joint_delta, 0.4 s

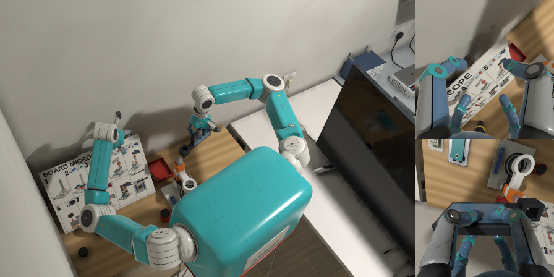R joints 76 50 -60 112 91 -98 26, 407 -164 1098, 1 -1 -100, 62 78 0, 22, tips 0 -17 123, 17 0 122, 0 19 122, -18 0 123. L joints 56 26 -25 89 54 -93 129, 574 114 1088, 34 -37 -87, -18 -93 32, 71, tips 0 43 123, 42 0 123, 0 -42 123, -43 0 123. Torso joints 543. Base. Camera -352 557 2414, 43 -44 -79, -64 -76 8

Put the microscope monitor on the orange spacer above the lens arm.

R491475482508477506661485t500523486i469500478m498468478r534500476 L500500500500500500500501t500501500i501500500m500500500r500500500 B500500500
